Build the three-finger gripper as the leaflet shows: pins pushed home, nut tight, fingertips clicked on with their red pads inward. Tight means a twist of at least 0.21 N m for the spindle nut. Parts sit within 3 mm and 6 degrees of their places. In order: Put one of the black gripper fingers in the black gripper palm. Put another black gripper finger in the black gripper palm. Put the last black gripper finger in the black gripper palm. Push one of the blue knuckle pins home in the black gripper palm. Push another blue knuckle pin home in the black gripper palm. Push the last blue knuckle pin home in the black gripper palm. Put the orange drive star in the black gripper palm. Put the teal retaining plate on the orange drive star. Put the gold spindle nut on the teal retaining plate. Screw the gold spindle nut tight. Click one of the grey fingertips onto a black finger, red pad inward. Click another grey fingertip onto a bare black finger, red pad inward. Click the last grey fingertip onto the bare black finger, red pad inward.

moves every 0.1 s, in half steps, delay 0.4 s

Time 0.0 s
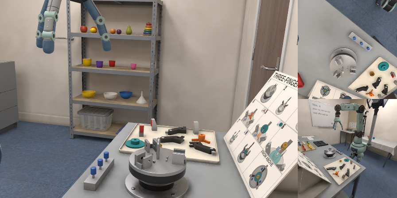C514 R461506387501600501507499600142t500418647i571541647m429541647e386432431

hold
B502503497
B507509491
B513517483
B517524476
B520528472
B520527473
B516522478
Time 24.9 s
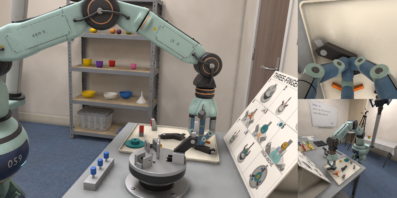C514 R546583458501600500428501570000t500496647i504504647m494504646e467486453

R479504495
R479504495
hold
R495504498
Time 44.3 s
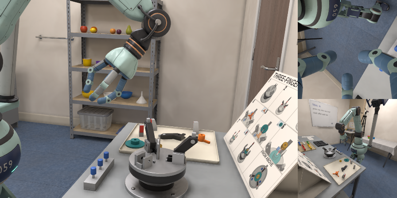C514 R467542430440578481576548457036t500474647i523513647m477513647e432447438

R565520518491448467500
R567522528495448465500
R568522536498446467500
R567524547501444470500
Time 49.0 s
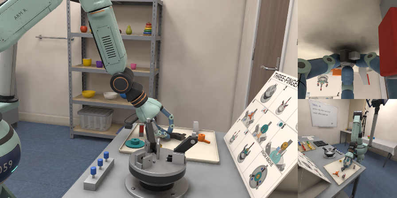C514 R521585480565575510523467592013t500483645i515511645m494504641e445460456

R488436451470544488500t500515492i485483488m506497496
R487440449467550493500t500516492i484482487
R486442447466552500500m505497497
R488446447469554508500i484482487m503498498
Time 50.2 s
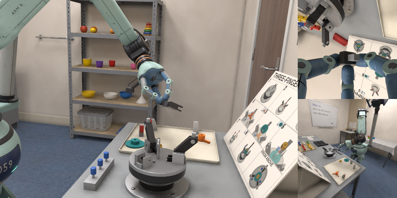C514 R513547449533557425587513548010t500483645i515510645m496503640e437454462

R493480443531538535500t501516492i485480487
R492482441538534531500
R490486442543532528500
R489490444548528524500
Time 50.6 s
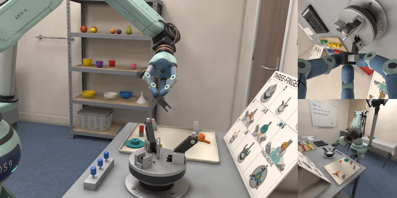C514 R510540437487564424591538516010t500483645i515510645m497503640e446461457

R491494443551524517500t501517491i485479487m499500500
R490496446556520511500
R488498447558516505500
R488502447558514499500t501516492i484482488m508495493
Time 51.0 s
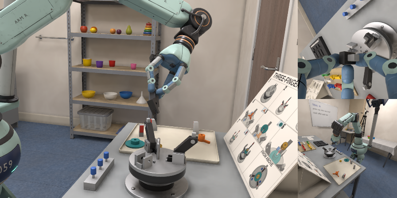C514 R508537427457573447583555508011t500483645i515509645m496503641e454468446

R489504449559512492500
R488508451559510486500t501514493i488483490m500500499
R486510452557508480500t501513494i489485492m494503504
R486512452555506475500t501514493i487484490m495503504
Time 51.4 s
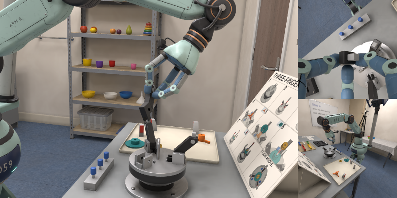C514 R505536415441581493578559520011t500483645i515509645m495503641e456473430

R486514454553504471500t501513493i487486491m501499500
R487516456549502466500t501515492i485485489m506497496
R488518458548502462500t501509496i491490495m500500499
R486524458546500459500t501508497i493489495m494503503
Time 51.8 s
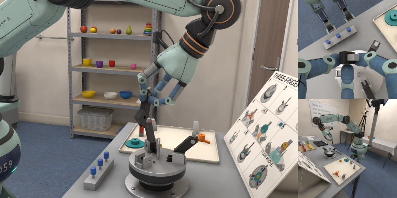C514 R503537405450580533585538537011t500483645i516509645m496502639e453474414

R487532460541500456500t501509495i491487493m496502502
R490538468532500462500t501512494i488486491m503498498
R492542475523500470500t501514493i486485490m508496495
R495536487512500482500t501512494i488486492m505497497
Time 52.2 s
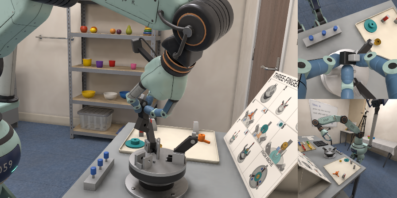C514 R501540397471571564591499542011t500483645i515510645m496502640e448475401

R498526494t501507497i495490496m493504504
R499514498t501509496i492488494m495503503
R500504500500500500500t501511495i489487493m501500500
Rt500508496i493490495m500501500
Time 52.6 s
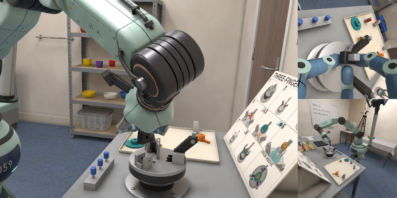C514 R499548390489558581585464538011t500483645i515510645m496502640e445479391

hold
Rm498501501
R499502503495500493500
R496504506489500487500
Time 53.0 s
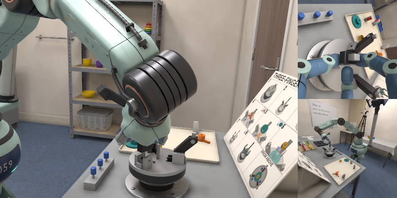C514 R499552389491557582584460537014t500483645i515510645m492505642e445481390

R494504507486500486500t500509496m501499499
R496506506486500486500
R500506504490500491500t500511495i491488493m503498498
R501506502t500512494i489486492m505497497
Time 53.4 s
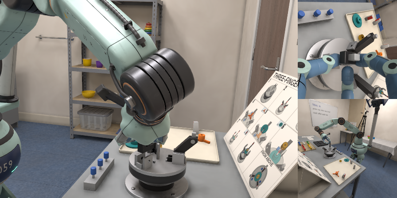C514 R499552389492558581583459538014t500482645i515510645m492505642e444480390

R498506501t500511495i491488493m502499499
R498504501t500508497i494490496m497502502
R498502501503500501500i494489495m495503503
R502504499503500503500i494490496m497502502
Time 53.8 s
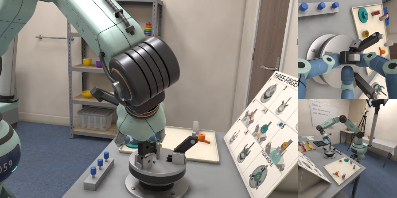C514 R498553390498566575579455541013t500483645i515510645m493504641e442473394

R505506496505500509500
R507508495509500512500
R509510495511500513500
R507508495511500511500
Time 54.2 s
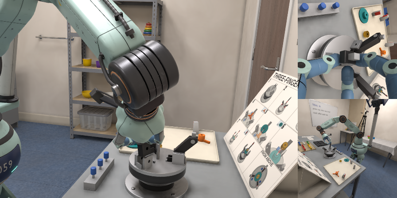C514 R498554390497565576579455541014t500482646i515510645m492505642e442473394

R503510497505500507500
R502512499
R501510502
R500508500
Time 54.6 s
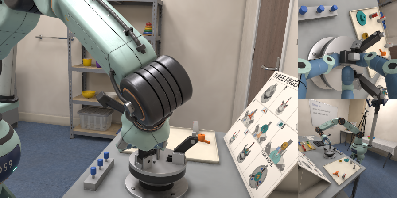C514 R499556390493560579582459539014t500482646i516510646m492505642e445480391

R497506497
R497504497
R499502498
R500504500
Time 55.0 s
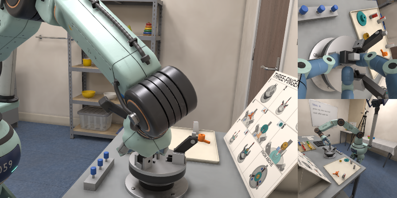C514 R500558389491558581584461538014t500482646i516510646m492505642e446484390

R500508500
R500512500
R501512502
R501508502502500499500
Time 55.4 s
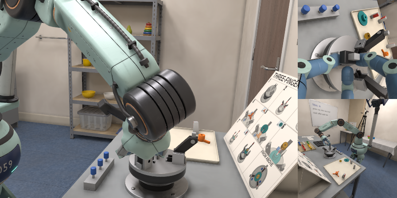C514 R499559389491559581584461538014t500482646i516510646m492505642e446484389

R501504502
Rt500510495i492489494m502498498
Rt500511494i490487492m504497497
Rt500513493i488486491m506496496
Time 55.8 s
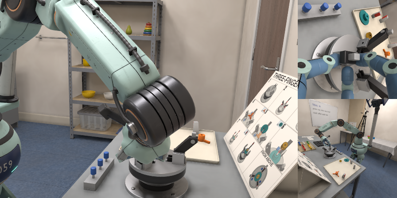C514 R499561389491559581584461538014t500483646i516510646m492505642e447485389

Rt500507497i493492496m502499499
Rt500500501i500499500m498502502
Rt500497500i502501500m495503502
Rt500496500i504501500m493504502
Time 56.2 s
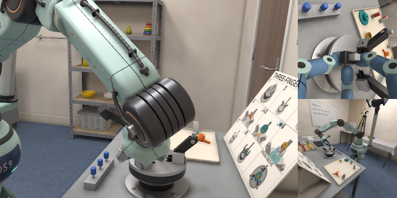C514 R499561389491558581584460538012t500483645i515510645m495503640e447486389

Rt500494500i505502500m490506502
Rt500494501i506502501m489506504
Ri503501501m490506504
hold
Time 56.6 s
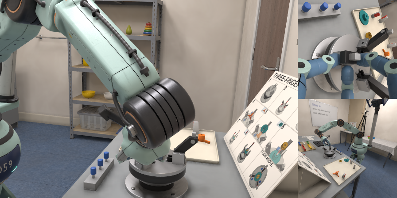C514 R500561389491558581584460538016t500481646i517512645m493504641e447486389

Rm496503502
Rm497501501
Rm498501501
hold
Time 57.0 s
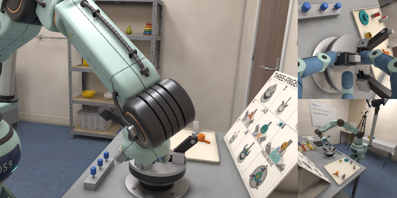C514 R500561389491558581584460538032t500475646i522513646m481511645e447486389

hold
R502494493
R501486485
R501470476501502502500
R502450471500504504500
R494434479501510515500
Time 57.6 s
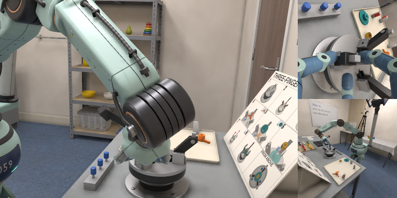C514 R500561389491558581584460538035t500475646i522513646m478513646e447486389

R485428489504518526500
R478436498504526537500
R474448506505530545500
R474462510506530549500
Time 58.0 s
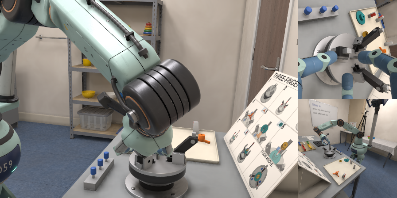C514 R500553384491558581586463536035t500475646i522513646m478513647e446486387

R471474509505530552500t500503500i497498500m503498500
R471486509505530552500t500504499i495496498m506497498
R471494509504530550500t500503500i497498500m503498500
R473504508504528550500t500505498i493496497m507496497
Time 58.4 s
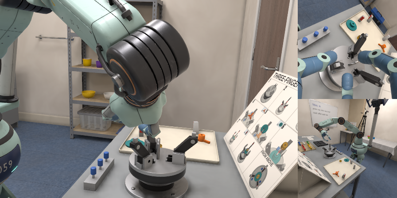C514 R495540384491553585598489516035t500475646i522513646m478513647e442479388

R471512509505528552500t500499501i501501501m499501501
R471520509505528552500t500505498i494496497m506496497
R471528509505526552500t500498501i503502502m497502502
R471538509506524554500
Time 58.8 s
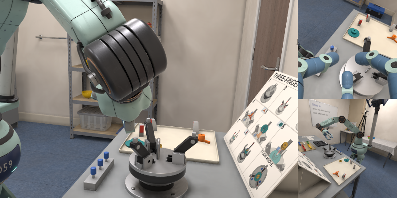C514 R488537386492547588596528494027t500478646i518511646m482510646e438474388

R471548509506524554500i504502502
R473556508505524552500
R471564509506524554500
R471574509506522554500
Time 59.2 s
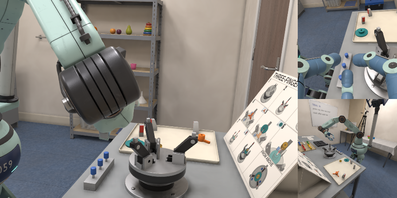C514 R482542388494540591574563478022t500480645i516509645m484509645e437473387

R473584508507520551500
R478590509505518545500
R481590507504514537500
R487568505502510523500
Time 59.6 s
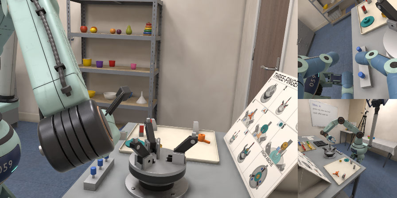C514 R476555390496533594538588471028t500478646i519511646m481511647e437478384

R494542500500504511500
R497520499
R500506500498500501500
hold
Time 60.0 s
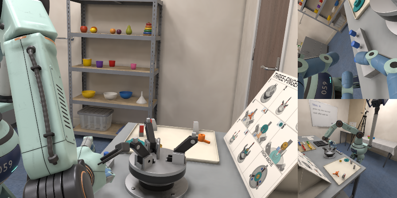C514 R471574392497528596505596473028t500478646i519511646m481511647e439489378

hold
R498500507
R499502515
R500506523
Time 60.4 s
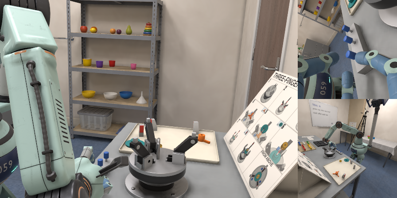C514 R471578392498528596502596472028t500478646i519511646m481511647e440493377

R500508528502502499500
R499506526
R499506524500500500500
R500504517
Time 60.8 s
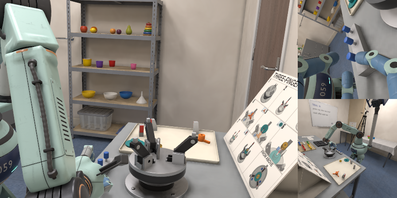C514 R471578393498528596502596472028t500478646i519511646m481511647e440493377

R502502510
R500502504
hold
hold
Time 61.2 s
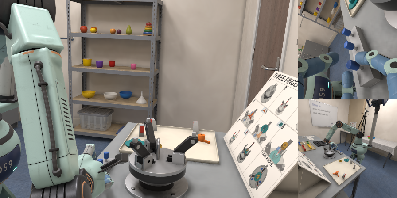C514 R471579400498528596502596472028t500478646i519511646m481511647e442491379

Rt500504500i496498500m505497500
hold
Rt500504500i496498500
Rt500504500i496498500m504497499
Rt500504500i496498500
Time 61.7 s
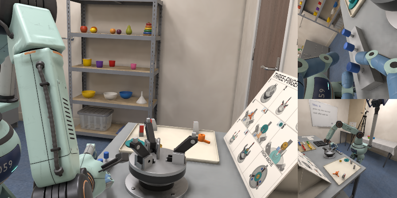C514 R471580400498528596502596472028t500478646i519511646m481511647e442491380

Rt500501500i499500500m501499500
Rt500502499i496498498m505498498
Rt500503498i494497496m507497496
Rt500504498i493496496m509496496
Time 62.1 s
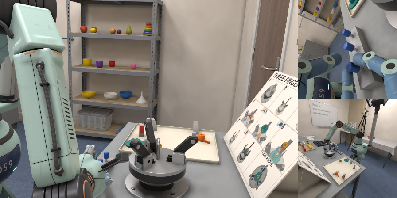C514 R471580400498528596502596472018t500483646i515509647m486508647e442491380

Ri493497497
hold
hold
hold
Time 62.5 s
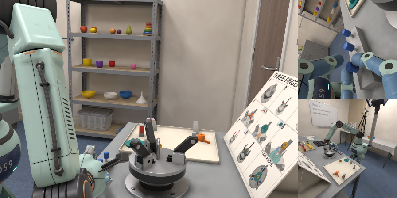C514 R471580400498528596502596472013t500486645i514507646m487506646e442491380

hold
hold
hold
hold
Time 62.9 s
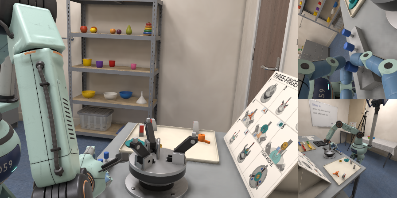C514 R471580400498528596502596472010t500488644i514505646m488504646e442491380

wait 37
R500494500
R501484502
R503462501498500501500
R507442502496500501500
R515416505488502502500
R523396508481502501500
R530388512475502501500
R535388514471504503500
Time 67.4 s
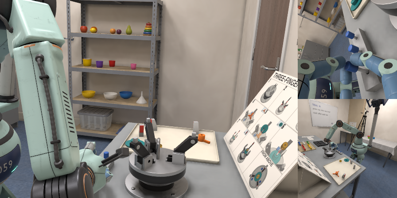C514 R471576401498528596502596472010t500488644i514505646m488504646e441488381

R545388517465504503500
R553390520456504504500
R561400524450506504500
R566414526446508506500
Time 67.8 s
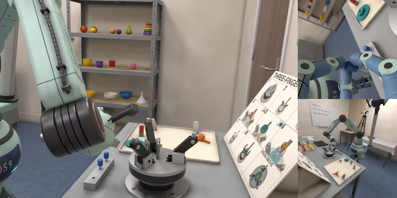C514 R476555402500541591500591459010t500488644i514505646m488504646e436468392

R571438528442508505500m507499497
R574464529439508504500
R576494531439508504500
R576524531439508504500
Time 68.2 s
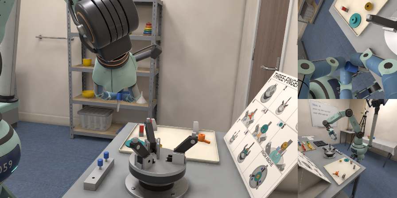C514 R487532406501568573496573432010t500488644i514505646m488504646e427450410

R574558529440508506500
R569580529444506505500
R561598526449504502500
R552608523458504501500
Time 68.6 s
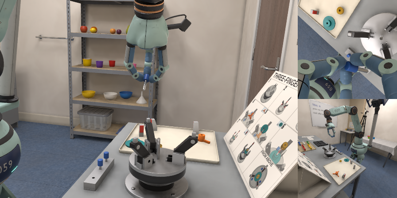C514 R503524412501593537489536408010t500489644i514505646m488504646e425445423

R539610517467504502500
R528608511473504502500
R517596504483502500500
R507578497491500499500
